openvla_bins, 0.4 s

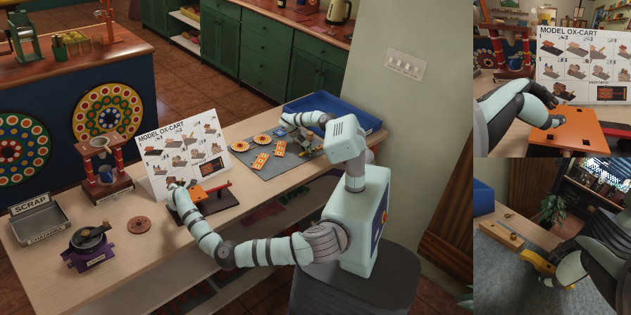R 363 -30 2170, 23 65 73, 60 50 -63, 26, tips 13 20 104, 18 59 105, 3 59 105. L -217 136 1721, 39 18 91, 83 36 -42, 20, tips 13 -23 105, 18 -55 105, 3 -56 105. Base. Camera 2088, 4 -80 -60

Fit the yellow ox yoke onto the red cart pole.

128 128 128 128 128 128 46 128 132 128 128 124 128 128 123 128 128 128 128 128 128 128 65 128 128 128 128 128 128 128 128 128 128 128 128
